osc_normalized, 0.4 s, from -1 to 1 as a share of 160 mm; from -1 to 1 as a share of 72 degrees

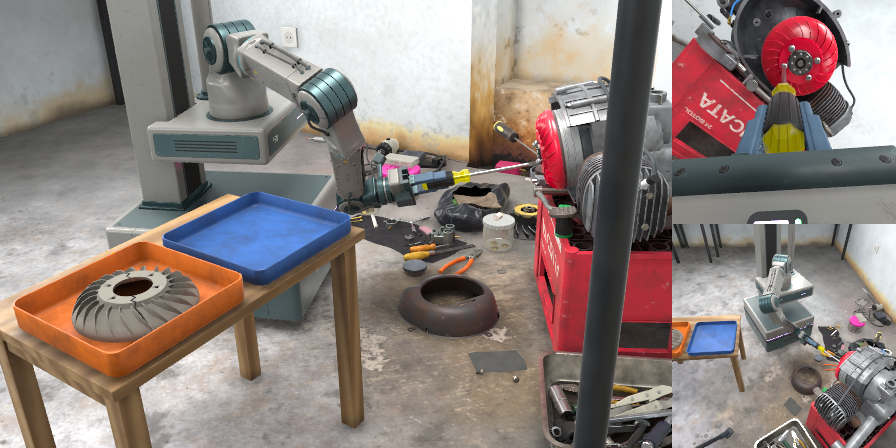R 559 -14 332, 98 12 18, -6 -63 77, 31. Base. Camera 746 -1589 952, -25 87 -42, 97 25 -6

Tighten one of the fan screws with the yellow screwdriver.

[0.000, -0.022, 0.014, 0.000, 0.000, 0.000, 0.62, 0.000, 0.000, 0.000]
